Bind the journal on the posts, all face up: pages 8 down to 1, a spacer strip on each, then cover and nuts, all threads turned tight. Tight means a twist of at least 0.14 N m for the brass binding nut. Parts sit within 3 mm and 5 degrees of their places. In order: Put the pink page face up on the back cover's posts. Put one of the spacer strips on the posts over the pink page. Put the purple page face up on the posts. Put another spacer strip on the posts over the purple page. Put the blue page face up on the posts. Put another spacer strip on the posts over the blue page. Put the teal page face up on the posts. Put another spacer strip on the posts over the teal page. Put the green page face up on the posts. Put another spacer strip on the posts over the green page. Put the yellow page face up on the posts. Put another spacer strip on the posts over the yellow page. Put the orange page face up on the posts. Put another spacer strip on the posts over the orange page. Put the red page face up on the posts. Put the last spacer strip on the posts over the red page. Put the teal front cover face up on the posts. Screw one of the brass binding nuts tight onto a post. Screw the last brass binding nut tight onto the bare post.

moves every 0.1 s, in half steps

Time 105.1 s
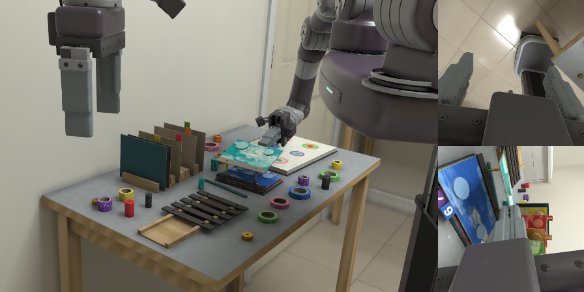C519 R538608565447530420484405475001e572530580 L466544387501600500510500600094e519445401

R504506498
R502506499
R502506499
R502506499
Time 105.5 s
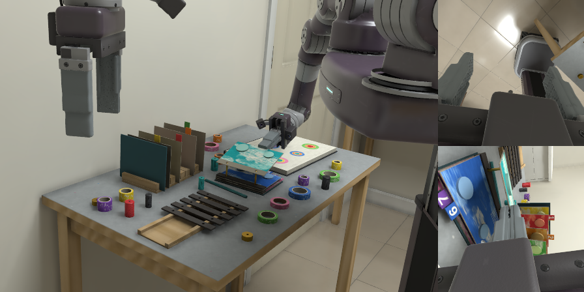C519 R539610565447530420484404475001e572532580 L466544387501600500510500600094e519445401

R502504499
hold
hold
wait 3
R503496496
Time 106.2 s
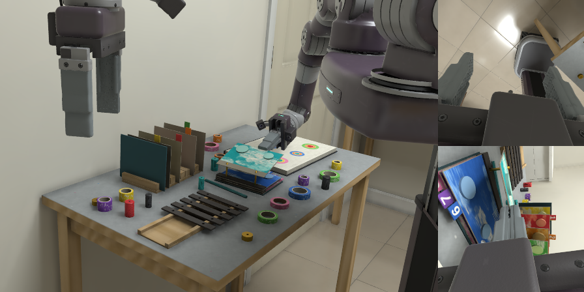C519 R539611565447530420484405475001e572533580 L466544387501600500510500600094e519445401

hold
R501498497
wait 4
R502498499
R500500500499500498500
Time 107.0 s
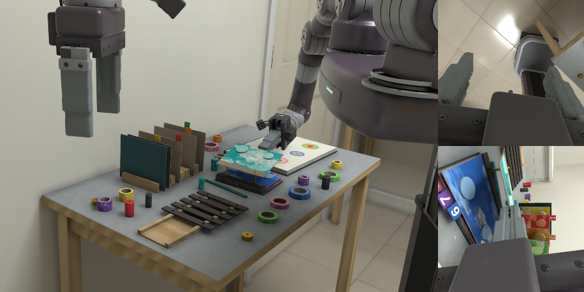C519 R539611565447530421484405475001e572532580 L466544387501600500510500600094e519445401

hold
R501502497
R501504497
R502506499
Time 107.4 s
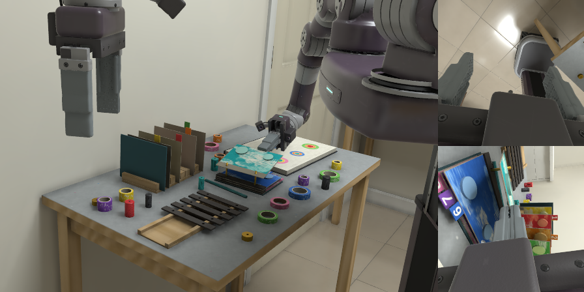C519 R538612565447530420483405476001e572533579 L466544387501600500510500600094e519445401

R502508499
R502508499
R501508497
R501508497
